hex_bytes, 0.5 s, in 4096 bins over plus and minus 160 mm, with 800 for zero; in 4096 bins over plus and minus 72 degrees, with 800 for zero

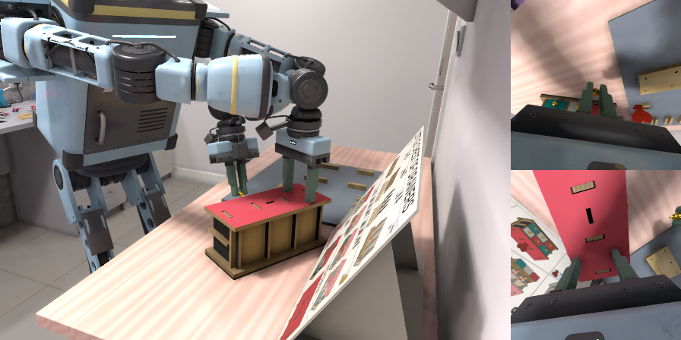R 98 309 756, 0 100 0, -59 0 81, 57. L -28 364 883, 16 95 -27, 86 0 51, 12. Base. Camera 426, 1 33 94, 100 -3 0

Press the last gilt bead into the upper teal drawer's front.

8008008008008008007B254B96581D7CE74A77DFFF800800800
